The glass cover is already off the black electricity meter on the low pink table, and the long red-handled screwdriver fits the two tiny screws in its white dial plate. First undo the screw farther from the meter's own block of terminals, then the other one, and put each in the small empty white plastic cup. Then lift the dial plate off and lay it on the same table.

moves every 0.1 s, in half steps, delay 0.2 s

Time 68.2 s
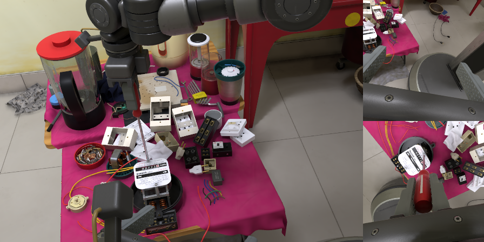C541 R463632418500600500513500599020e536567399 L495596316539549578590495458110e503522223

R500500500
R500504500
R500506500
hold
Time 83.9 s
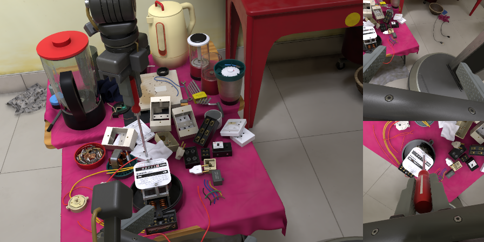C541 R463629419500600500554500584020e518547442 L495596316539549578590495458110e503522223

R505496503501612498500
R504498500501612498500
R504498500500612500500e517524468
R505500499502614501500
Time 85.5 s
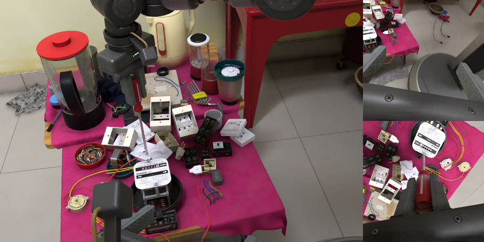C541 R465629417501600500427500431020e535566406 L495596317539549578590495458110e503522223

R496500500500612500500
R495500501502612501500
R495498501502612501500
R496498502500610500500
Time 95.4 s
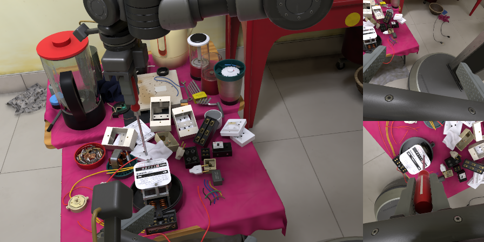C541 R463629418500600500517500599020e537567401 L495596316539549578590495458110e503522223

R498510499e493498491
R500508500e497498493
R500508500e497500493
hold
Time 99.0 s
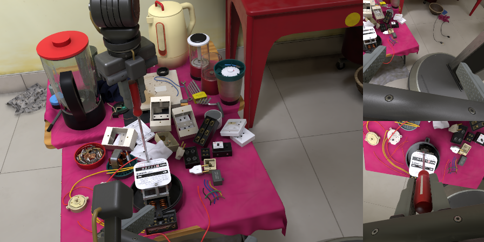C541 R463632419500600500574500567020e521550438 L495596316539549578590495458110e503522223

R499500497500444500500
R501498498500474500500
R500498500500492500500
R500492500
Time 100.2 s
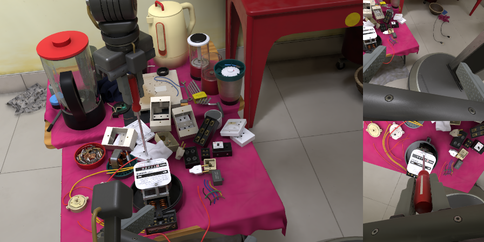C541 R463629419500600500579500562020e521550439 L495596316539549578590495458110e503522223

R506500501501614498500
R505500499500614500500e516526461
R504500498502612501500
R505500496501610498500
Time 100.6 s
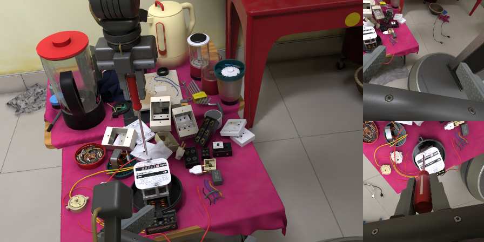C541 R464629419500600500598500482020e524555433 L495596316539549578590495458110e503522223

R501498494500612500500e514526441
R499498495502612501500e529536413
R503500495502612501500e538536409
R506500494500614500500
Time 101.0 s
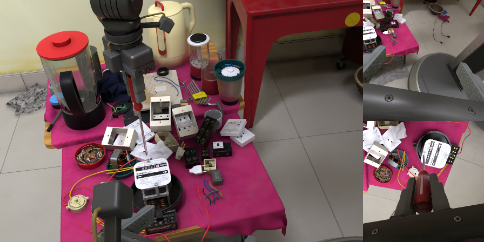C541 R465629419500600499552499415020e527560423 L495596317539549578590495458110e503522223

R502500497500612500500
R498498496502612501500
R498500496502612501500
R496498495500612500500
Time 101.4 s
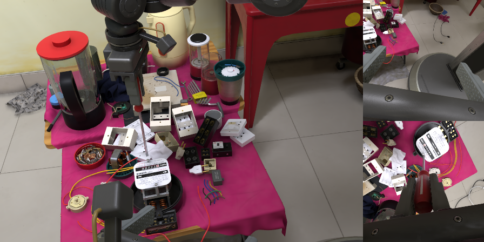C541 R465629418500600499472499404020e534566408 L495596316539549578590495458110e503522223

R495498497500610500500
R495498497502612501500
R494500499502610501500
R495500501500610500500
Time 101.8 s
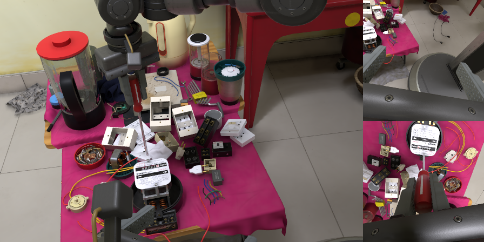C541 R465629417500600499409500458020e538567403 L495596316539549578590495458110e503522223

R495500501500612500500
R496498502502612501500
R496498502502612501500
R497500505500610500500
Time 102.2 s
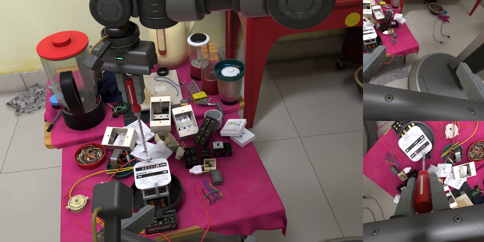C541 R464629417500600499408501539020e539568401 L495596316539549578590495458110e503522223

R497500505500608500500
R500498504501600498500
R500498504501584498500
R500500504500560500500
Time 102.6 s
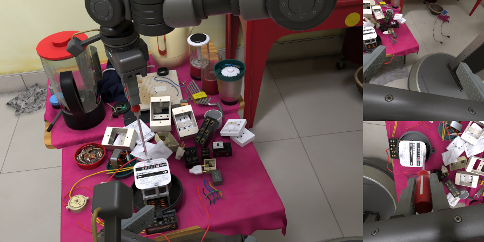C541 R463629418500600499467500595020e538568400 L495596316539549578590495458110e503522223

R501500503502538501500
R500498500502518501500
R500498500
hold
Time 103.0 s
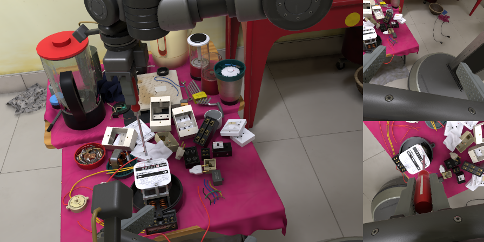C541 R463629418500600500515500599020e536567400 L495596316539549578590495458110e503522223

hold
R503506499
R503514499
R501514498
R500510500500502500500
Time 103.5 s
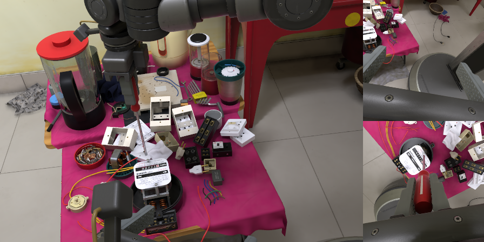C541 R463629418500600500517500599020e537567400 L495596316539549578590495458110e503522223

R500508500
R500508500500500500500
hold
hold
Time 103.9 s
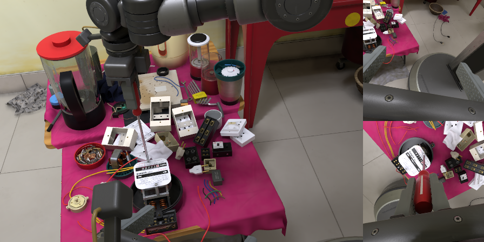C541 R463632418500600500518500598020e536567399 L495596316539549578590495458110e503522223

hold
hold
hold
hold
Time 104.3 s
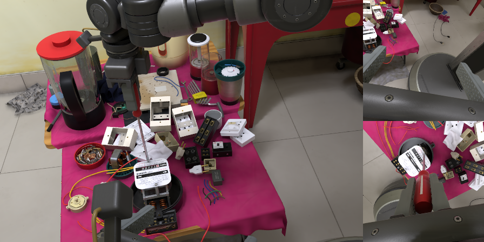C541 R463633418500600500517500599020e536567399 L495596316539549578590495458110e503522223

R499500497500452500500
R500500496500402500500
R502500497500384500500
R502500497500384500500
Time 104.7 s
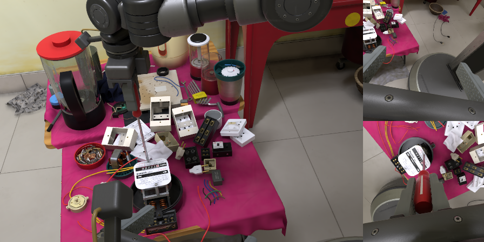C541 R463633418500600500504500600020e536567399 L495596316539549578590495458110e503522223

R502500497500382500500
R504500498500384500500
R505500499500384500500
R505500499500382500500
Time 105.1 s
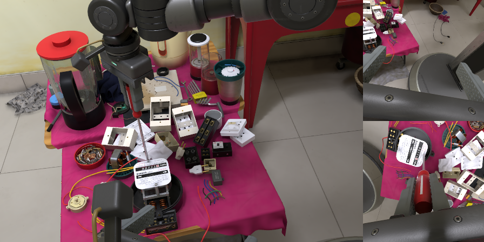C541 R463632417500600500425500567020e539568401 L495596316539549578590495458110e503522223

R504500500498382499500
R504500500499382497500
R504500500500384500500e488496523
R505500503500384500500
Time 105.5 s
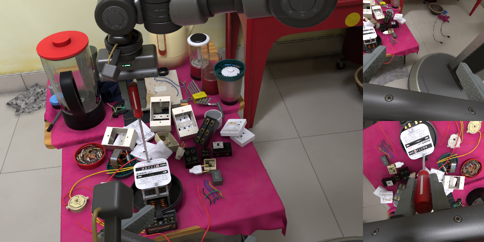C541 R464632417500600500401500485020e540568403 L495596316539549578590495458110e503522223

R504500505498384499500
R502500504500384500500
R501500505498384499500
R500500504500384500500
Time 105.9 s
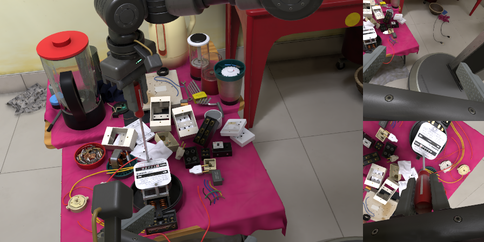C541 R465632417500600500448500414020e537567409 L495596316539549578590495458110e503522223

R500500504500384500500
R497500505498384499500
R497500505498382499500
R497500505500382500500
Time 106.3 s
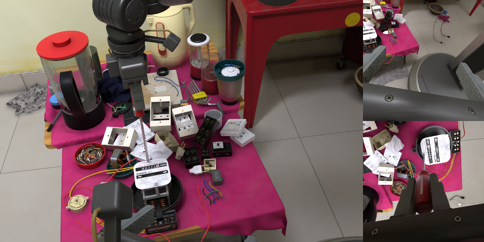C541 R466632418499600500532501405020e533564417 L495596316539549578590495458110e503522223

R496500502500384500500
R495500501500384500500
R495500501500386500500
R496500500500382500500
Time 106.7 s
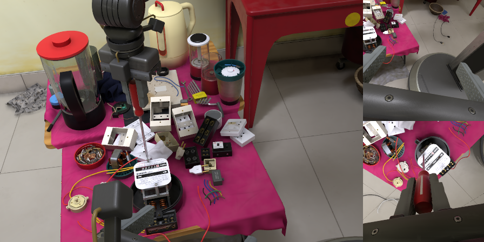C541 R465632419500600500594500466020e527558430 L495596316539549578590495458110e503522223

R496500500500384500500
R497500498500382500500e479476523
R496500495500384500500
R496500495500390500500
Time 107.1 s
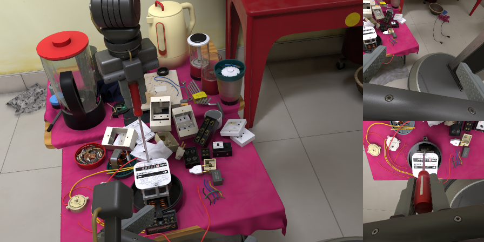C541 R464632419500600500587500550020e522551438 L495596316539549578590495458110e503522223

R497500498500416500500
R499500497500446500500
R500498500500472500500
R500496500
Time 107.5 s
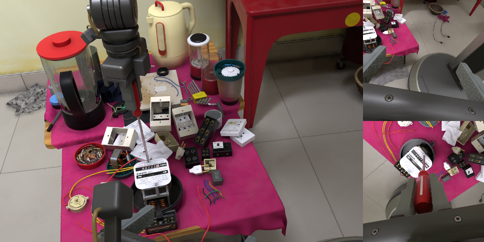C541 R463633418500600500527500596020e518547442 L495596316539549578590495458110e503522223

R500492500
R500486500500508500500
R500486500500548500500
R501488503500590500500e515520483
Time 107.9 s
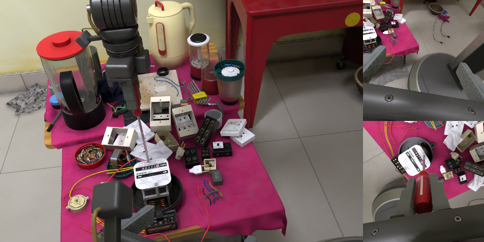C541 R463632418500600500515500599020e517546442 L495596317539549578590495458110e503522223

R503492502500608500500
R504494505500612500500
R505494503500614500500
R506496501501610498500
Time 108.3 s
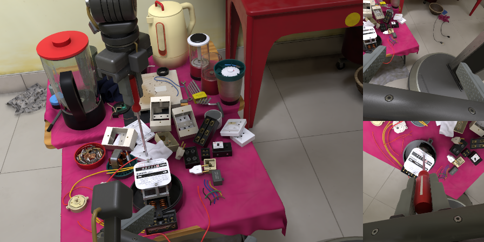C541 R463629419500600500564500577020e520549440 L495596316539549578590495458110e503522223

R504498500501612498500e514524469
R503500499500612500500
R505500499500614500500
R505498499502612501500
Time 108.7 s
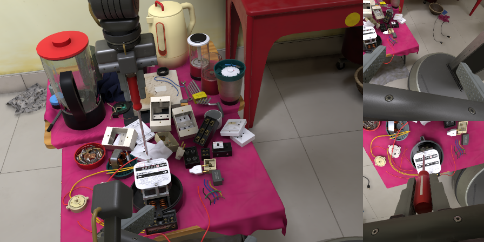C541 R464628419500600500600500504020e523553435 L495596316539549578590495458110e503522223

R505500496500614500500e515524455
R503500495500612500500
R500500496500610500500e517530429
R499500495502610501500e529536408
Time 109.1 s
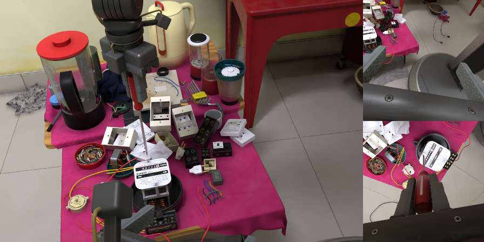C541 R465629419500600500569500427020e527558427 L495596317539549578590495458110e503522223

R504500493501612498500
R503498495501614498500
R499498497502612501500
R496498495502612501500
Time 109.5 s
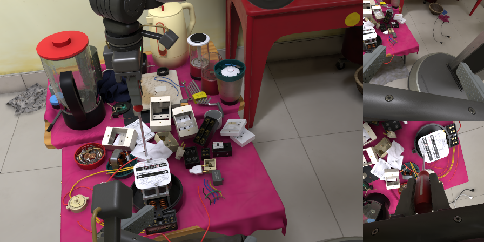C541 R466629418500600499493499400020e531565411 L495596316539549578590495458110e503522223

R495500497502612501500
R495498497502610501500
R497498498502610501500
R495500497501612503500
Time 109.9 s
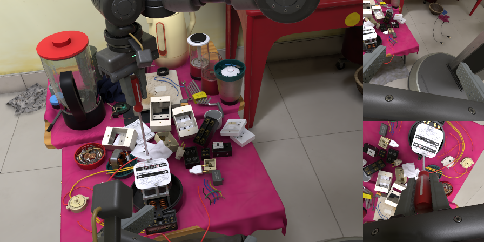C541 R465629417501600500420500440020e536567405 L495596317539549578590495458110e503522223

R493500500499612502500
R495498501500612500500
R496498502500612500500
R497500505502610501500
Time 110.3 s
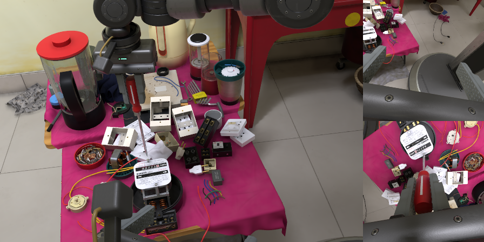C541 R464629417500600499402500519020e539568402 L495596316539549578590495458110e503522223

R497500505502610501500
R500500504501610498500
R500498504500602500500
R500498504500584500500
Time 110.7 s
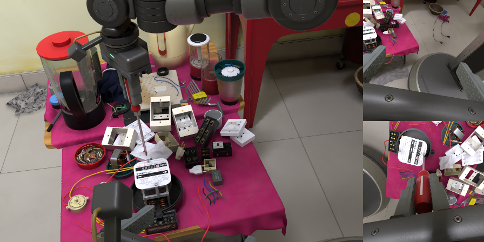C541 R463629417500600500448500585020e539568401 L495596316539549578590495458110e503522223

R499498502500560500500
R499500502501538498500
R499500502501518498500
hold
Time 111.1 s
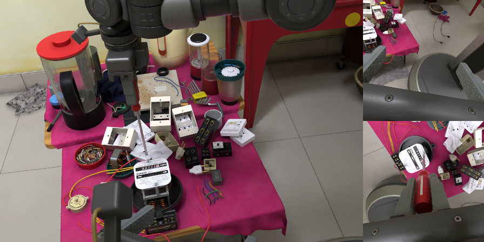C541 R463629418500600500509500600020e538568400 L495596316539549578590495458110e503522223

hold
R501506498500486500500
R501512498499474502500
R501514498499480502500
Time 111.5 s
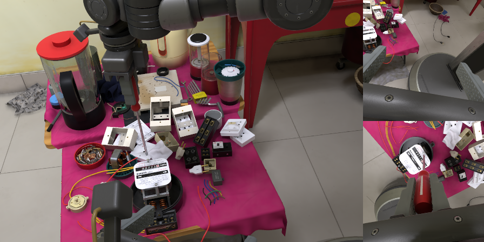C541 R463629418500600500517500599020e537567401 L495596316539549578590495458110e503522223

R500510500
R500508500
R500508500
hold
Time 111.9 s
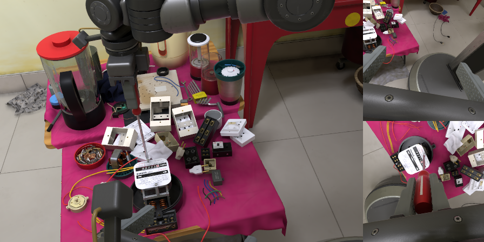C541 R463631418500600500505500600020e537568400 L495596316539549578590495458110e503522223

R500502500
hold
hold
R502498501
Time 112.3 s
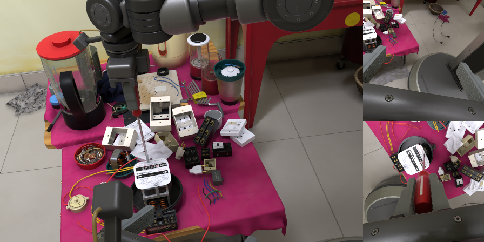C541 R463632418500600500505500600020e537567399 L495596316539549578590495458110e503522223

R502494501
hold
R500500500
R500504500
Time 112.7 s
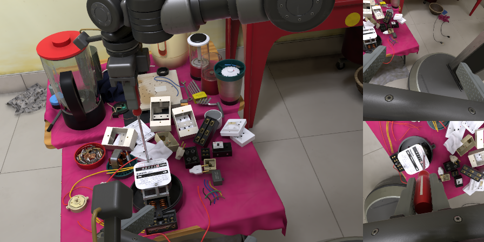C541 R463632418500600500505500600020e537568399 L495596317539549578590495458110e503522223

R500506500
hold
hold
hold
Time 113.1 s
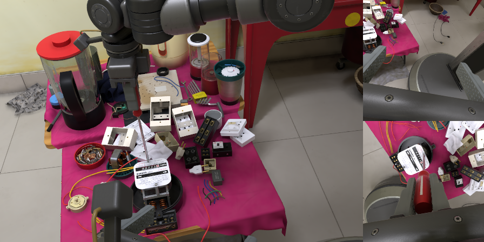C541 R463633418500600500505500600020e537568399 L495596316539549578590495458110e503522223

hold
hold
R499500497500456500500
R499500495500410500500
R500500496500394500500
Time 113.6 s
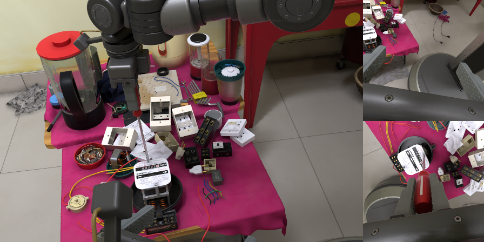C541 R463633418500600500505500600020e537568399 L495596316539549578590495458110e503522223

R502500497500392500500
R504500498500392500500
R504500498500392500500
R505500499500392500500
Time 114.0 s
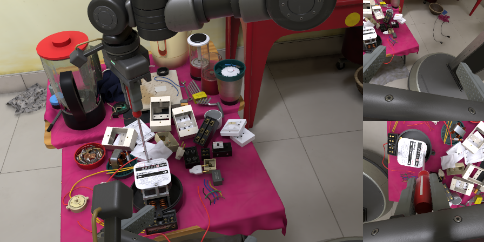C541 R463633417500600500437500578020e539568401 L495596316539549578590495458110e503522223

R504500500500394500500
R504500500500392500500
R504500500500392500500
R504500500500394500500
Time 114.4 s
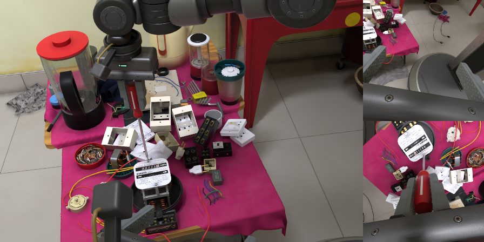C541 R464633417500600500400500508020e540568403 L495596316539549578590495458110e503522223

R503500502500392500500
R502500504500392500500
R502500504500394500500e480490533
R502500504500394500500
